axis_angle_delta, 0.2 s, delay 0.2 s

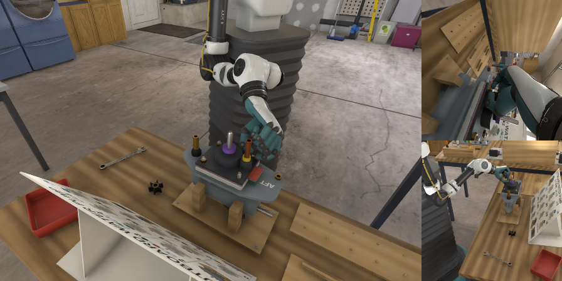R 473 -343 200, 30 -66 -69, 91 42 0, 1, tips 18 35 105, 18 59 109, 7 43 70, -10 41 62, -21 40 56. Base. Camera 797 -609 562, -71 35 -61, 44 90 1

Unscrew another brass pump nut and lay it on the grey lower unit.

position: 0.0 -0.1 -0.1; rotation: 0.01 0.01 -1.00 5.3; gripper: 0.8; thumb: 0.0 -0.5 0.1; index: -0.1 0.4 0.0; middle: 0.0 0.0 0.1; ring: 0.0 0.0 0.1; little: 0.0 -0.1 0.1
base: 0.0 0.0 0.0
